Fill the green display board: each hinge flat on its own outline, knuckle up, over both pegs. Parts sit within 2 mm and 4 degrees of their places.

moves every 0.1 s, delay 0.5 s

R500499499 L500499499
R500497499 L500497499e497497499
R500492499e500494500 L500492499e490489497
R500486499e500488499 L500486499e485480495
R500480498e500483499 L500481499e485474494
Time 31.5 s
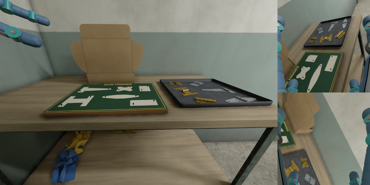C523 R570433308438522576576491564126t500427623i572500623m500572623r428500623e643481273 L467482294583517552555464425126t500573623i573500623m500427623r427500623e403536237 E487523

R500476499e500478498 L501476499e486470496
R500473499e501475498 L500473499e487468498
R500474499e501476498 L500474500e490470498
R500477499e500479499 L500477500e493474497
R501479500e500481499 L500478499e494475496
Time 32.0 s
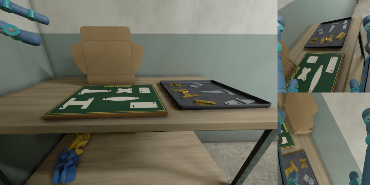C523 R570432307438522576576491564126t500427623i572500623m500572623r428500623e643481273 L467481294583517552555464425126t500573623i573500623m500427623r427500623e398533236 E487523

R501479500e500481499 L500479499e494476496
R500478499e500480499 L500478499e495476497
R500478499e500480499 L500478500e495475497
R500478500e500480499 L500478500e495475497
R500479500e500481500 L500479499e495476497
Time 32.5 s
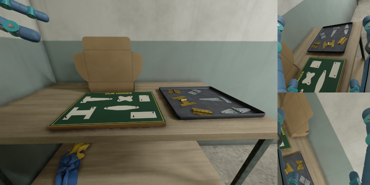C523 R571432307438522576576491564126t500427623i572500623m500572623r428500623e644479272 L467480294583517552555464425126t500573623i573500623m500427623r427500623e392529235 E487523

R500479499e500481500 L500480499e495477497
R500479499e500481499 L500479499e495477497
R500479499e500480499 L501479499e495476498
R500479499e500481500 L501479499e495476497
R500480499e500482500 L500480500e495476496
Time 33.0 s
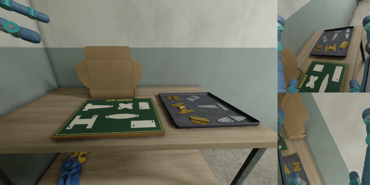C523 R570432308438522576576491564126t500427623i572500623m500572623r428500623e644480271 L467480294583517552555464425126t500573623i573500623m500427623r427500623e390526234 E487523

R500484500e499486500 L500484500e495478493
R500489500e499492500 L500489499e494483493
Le495491496
hold
hold
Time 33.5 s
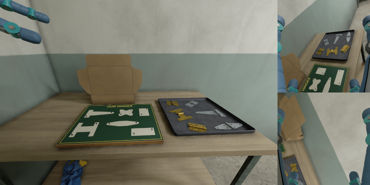C523 R570432308438522576576491564126t500427623i572500623m500572623r428500623e644480271 L467481294583517552555464425126t500573623i573500623m500427623r427500623e387524232 E487523

hold
hold
E497501
E478510
E448523
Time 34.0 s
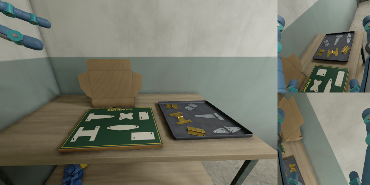C523 R570434308438522576576491564126t500427623i572500623m500572623r428500623e644482271 L467482294583517552555464425126t500573623i573500623m500427623r427500623e385524231 E487523

E415537
E395546
E395547
E415538
hold
hold
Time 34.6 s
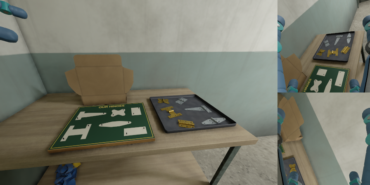C528 R555432318426522564564491576126t500427623i572500623m500572623r428500623e634480295 L455480287573517566567464435126t500573623i573500623m500427623r427500623e386522210 E477528

hold
hold
hold
hold
hold
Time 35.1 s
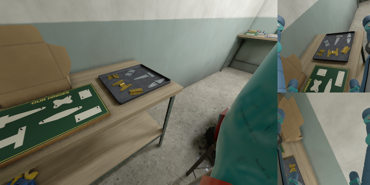C538 R515428331407522530529491595126t500427623i572500623m500572623r428500623e596475341 L435476263541517589587464467126t500573623i573500623m500427623r427500623e402517165 E454538

R501507504500500499500t500506500i494500500m500494500r506500500
R500516509499499497500t500512500i488500500m500488500r512500500
R499524515498499495500t500511500i489500500m500489500r511500500
R499531519498499494500t500509499i490500499m500490499r510500499
R498538522498499492500t500506499i490500499m500490499r510500499
R498543525498499490500t500505500i489500500m500489500r511500500
R499544526497498489500t500505500i488500500m500488500r512500500
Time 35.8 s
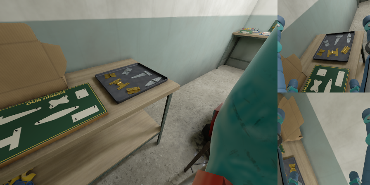C538 R514431333407524528527491596119t500434624i566500624m500566624r434500624e595479342 L435476263541517590587464467126t500573623i573500623m500427623r427500623e402517165 E453538

R499545526497498489500t500506500i488500500m500488500r512500500
R501546525498498488500t500508500i488500500m500488500r512500500
R504547523499498487500t500509500i488500500m500488500r512500500
R507547521500498487500t500509500i488500500m500488500r512500500
R509548519500499487500t500508500i488500500m500488500r512500500
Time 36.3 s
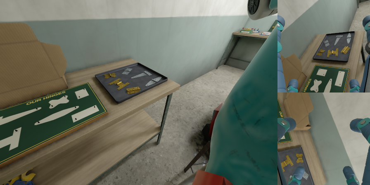C538 R513450344411537525524491597094t500444623i551500623m500551623r449500623e595494338 L435476263541517590587464467126t500573623i573500623m500427623r427500623e402517165 E453538

R510548518500499487500t500512500i489500500m500489500r511500500
R510548518501499487500t500512500i495500500m500495500r505500500
R510548519502499487500t500512500i496500500m500496500r504500500e507510490
R511548519503499486500t500502500i495500499m500495499r505500499e505509491
R510548519503500486500t500509496i482500493m500482493r518500493
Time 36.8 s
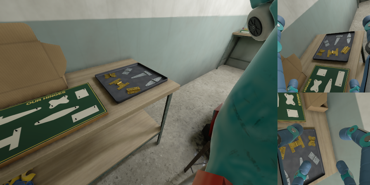C538 R514477357421558521518489598064t500457623i534500623m500534623r466500623e599504332 L435476263541517590587464467126t500573623i573500623m500427623r427500623e402517165 E453538

R509547519503500486500t500503500i499500500m500499500r501500500
R509548519503500486500t500510497i490500496m500490496r510500496
R509548519502500486500t500499502i508500503m500508503r492500503
R508548519502501486500t500499501e495504501
R507547520502501486500t500498502e491506503
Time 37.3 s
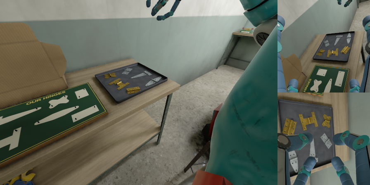C538 R520504368437575521512482598040t500470623i524500623m500524623r476500623e603509326 L435476263541517590587464467126t500573623i573500623m500427623r427500623e402517165 E453538

R506548520502501486500e489506504
R505549519501501487500e486507505
R504549518498501487500e481507507
R503549516495501486500e474507510
R502545514491501487500e469506512
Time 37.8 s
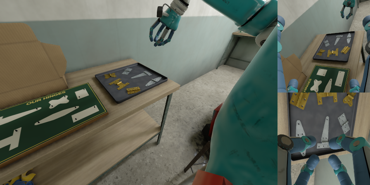C538 R525532378459588525507476597033t500475623i522500623m500522623r478500623e602510326 L435476263541517590587464468126t500573623i573500623m500427623r427500623e402517165 E453538

R501541510488500488500e465505513
R501535507487500489500e464503512
R501529504488500491500
R500522502492500494500
R500515501495500497500
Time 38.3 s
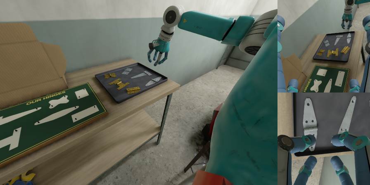C538 R528559388483596521502479598035t500476623i524500623m500524623r476500623e590514331 L435476263540517590587464468126t500573623i573500623m500427623r427500623e402517165 E453538

R501507500
hold
R501499499500500500500
hold
R500499500
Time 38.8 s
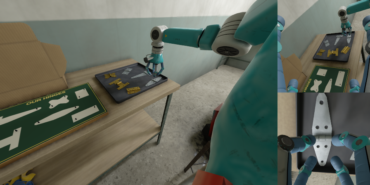C538 R529576391499600501500499600035t500476623i524500623m500524623r476500623e575514335 L435476263541517590587464468126t500573623i573500623m500427623r427500623e402517164 E453538

R501504500
R503509501
R504511501
R503510501
R502509501
R501508500
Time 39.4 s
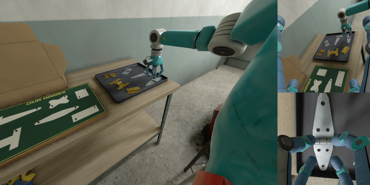C538 R529578391500600500500500600035t500476623i524500623m500524623r476500623e574515335 L435476263541517590587464467126t500573623i573500623m500427623r427500623e402517165 E453538

R500507499
R500505500
R500502500
hold
hold
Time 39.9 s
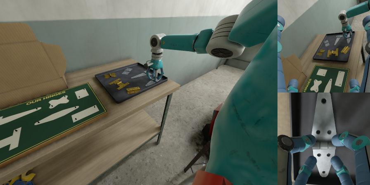C538 R530584391500600500500500600035t500476623i524500623m500524623r476500623e572516334 L435476263541517590587464467126t500573623i573500623m500427623r427500623e402517165 E453538

Rt500504500i496500500m500496500r504500500
Rt500512500i488500500m500488500r512500500
Rt500512500i488500500m500488500r512500500
Rt500504499i494500498m500494498r506500498
Rt500511493i483500490m500483490r517500490
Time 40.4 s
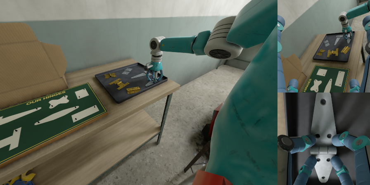C538 R530586391500600500500500600035t500476623i524500623m500524623r476500623e572517334 L435476263541517590587464467126t500573623i573500623m500427623r427500623e402517165 E453538

Rt500519487i474500482m500473481r527500481
Rt500514492i480500488m500480488r520500488
R501496500i479500487m500479487r521500487
R501492500t500513492i478500486m500478486r522500486
R501486500i477500485m500477485
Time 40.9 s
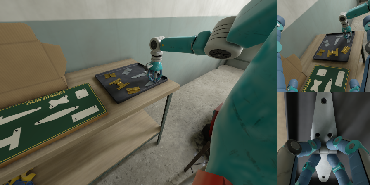C538 R530586391500600500500500600014t500486622i514500622m500514622r486500622e572516334 L435476263541517590587464467126t500573623i573500623m500427623r427500623e402517165 E453538

R500483499
R500482499t500515491i476500484m500475484r524500484
R501481500t500516489i474500481m500474481r526500481e504497501
R501480500t500517488i473500480m500473480
R500479499t500518488i472500479m500472479r528500479
R500479499500500499500i471500478m500471478
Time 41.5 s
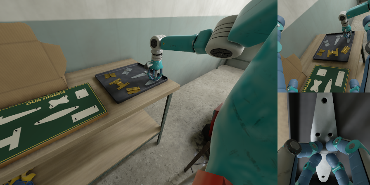C538 R530582391500600500500500600012t500488621i514500622m500514622r487500622e574515335 L435476263541517590587464467126t500573623i573500623m500427623r427500623e402517165 E453538

R501481500t500519487i470500477m500470477r530500477
R500488500t500520486i469500476m500469476r530500476
hold
hold
hold
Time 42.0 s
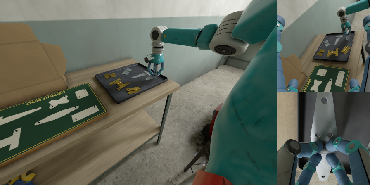C538 R530572391500600500500500600012t500488621i514500622m500514622r487500622e576513336 L435476263541517590587464467126t500573623i573500623m500427623r427500623e402517164 E453538

hold
hold
R501497499
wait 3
R498493494504501502500
R495489488509501503500
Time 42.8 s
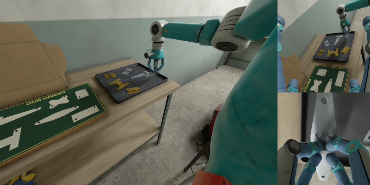C538 R530569391500600500500500600012t500488621i514500622m500514622r487500622e577511337 L435476263541517590587464467126t500573623i573500623m500427623r427500623e402517164 E453538

R492490481513502504500e525511485
R489494475516503506500e525515480
R486497471517504508500
R484498467515505509500
R480499460510506509500
R476499455505506509500e502522479
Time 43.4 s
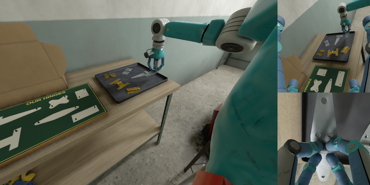C538 R528566388498600509501491600012t500488621i514500622m500514622r487500622e584514333 L435476263541517590587464467126t500573623i573500623m500427623r427500623e402517165 E453538

R475499455500506508500e495523481
R477498458497506507500e491520485
R482499463496505505500e491515488
R486500468497503504500e492513489
R489503476498502503500
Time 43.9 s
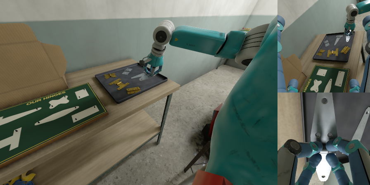C538 R519566371485593534513468594012t500488621i513500622m500514622r487500622e592523322 L435476263541517590587464467126t500573623i573500623m500427623r427500623e402517164 E453538

R492505484498501502500
R496503492
R499500497
R501498499
hold
